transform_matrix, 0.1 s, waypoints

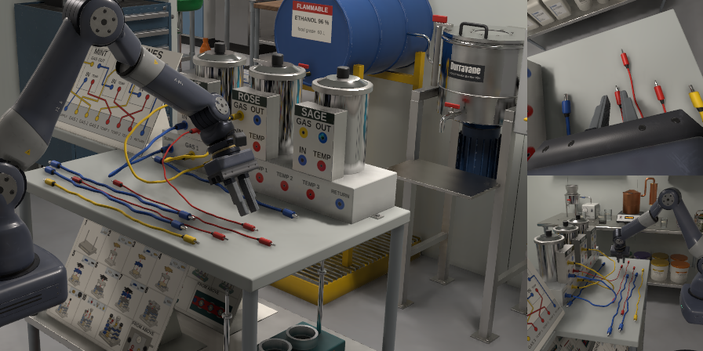R 532 -224 47, 1 -53 -85, -100 -2 0, 21. Base. Camera -716 -1407 703, 70 64 -32, 68 -73 2
matrix: 0.015 -1.000 0.012 0.532 -0.850 -0.019 -0.527 -0.224 0.527 -0.002 -0.850 0.047; gripper: 0.021
base: 0.000 0.000 0.000

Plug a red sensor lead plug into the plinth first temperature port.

matrix: 0.020 -1.000 0.016 0.532 -0.849 -0.025 -0.527 -0.224 0.527 -0.003 -0.850 0.037
